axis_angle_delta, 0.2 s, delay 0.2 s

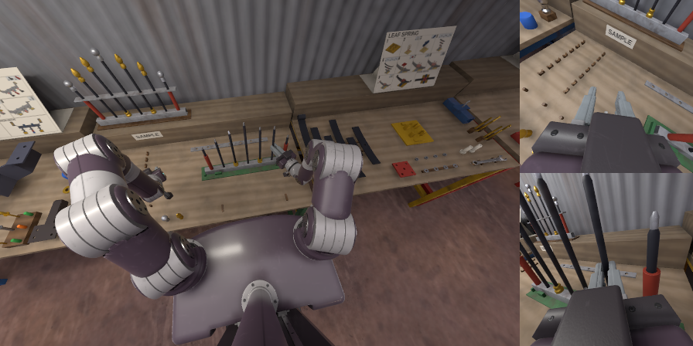R 551 -196 167, 90 43 -2, 43 -90 -1, 11. L 489 394 207, 74 35 -57, 43 -90 0, 37. Base. Camera 7 -12 915, 47 -9 -88, -19 -98 0

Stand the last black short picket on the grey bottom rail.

right position: -0.3 0.1 -0.9; rotation: 0.49 -0.87 -0.07 0.2; gripper: 0.0
left position: 0.0 0.0 0.0
base: 0.0 0.0 0.0
